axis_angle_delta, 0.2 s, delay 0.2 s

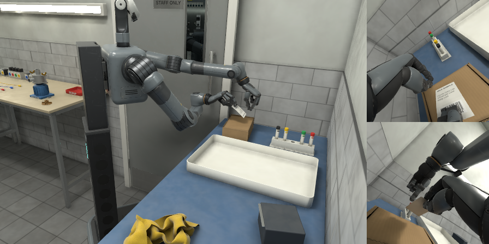R 609 -137 165, 54 -69 -48, 28 -39 88, 0, tips 17 40 123, 24 53 125, 6 53 125, -14 43 56. L 687 -185 155, -4 2 -100, -71 70 4, 0, tips 16 -39 123, 24 -50 124, 6 -44 68, -13 -41 61. Base. Camera -209 -1314 639, 37 85 -38, 92 -39 2

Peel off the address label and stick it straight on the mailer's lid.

right position: 0.4 -0.6 -4.4; rotation: -0.52 0.55 0.65 5.5; thumb: 0.2 0.9 -0.3; index: -0.1 -0.7 -0.3; middle: 0.0 -0.4 -0.2; ring: 0.0 0.0 0.0
left position: -2.5 -0.4 -4.2; rotation: 0.70 0.66 -0.26 2.7; thumb: 0.1 -0.2 -0.1; index: 0.0 0.3 -0.1; middle: 0.0 0.0 0.1; ring: 0.0 0.0 0.0
base: 0.0 0.0 0.0
